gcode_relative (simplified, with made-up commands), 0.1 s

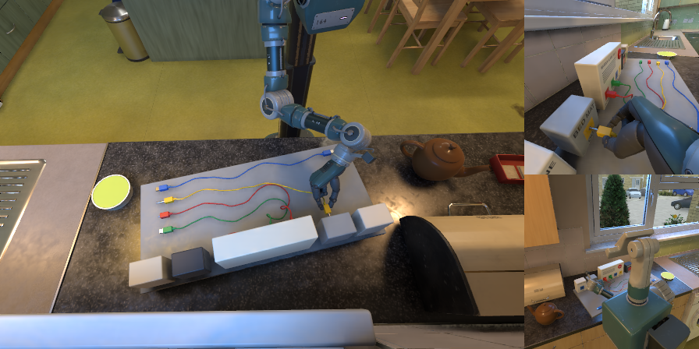R 643 -155 65, 63 -3 -77, -2 -100 1, 5, tips 15 32 124, 16 58 126, 6 45 63, -10 42 56, -22 42 51. Base. Camera 850 -387 769, -45 9 -89, 23 97 -3

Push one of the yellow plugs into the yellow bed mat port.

G91 G1 X0.0 Y0.0 Z0.0 A0.0 B0.0 C0.0 S0.0
